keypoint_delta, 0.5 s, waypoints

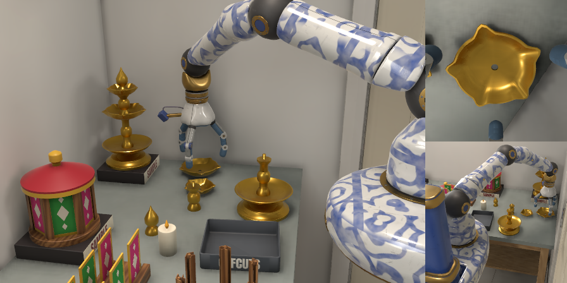R -46 503 1216, 0 100 0, 33 0 94, 115, tips 0 -66 146, 57 33 147, -57 32 147. Base. Camera 555, -1 36 93, 100 2 0

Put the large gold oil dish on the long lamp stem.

R502505500501501503495501496t500502500i499500500m501500500 B500500500
